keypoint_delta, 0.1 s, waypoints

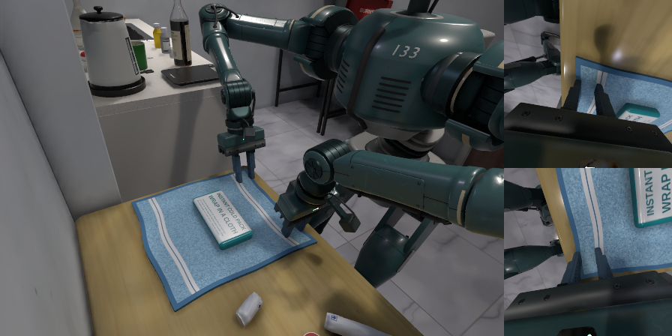R -1 458 619, 12 97 -22, -87 0 -50, 26. L 105 458 438, -12 97 22, -87 1 -50, 26. Base. Camera 475, 2 57 82, 100 -4 0

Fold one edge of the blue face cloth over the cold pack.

R498503500493500493510500502 L499502499508500505491500495 B500500500
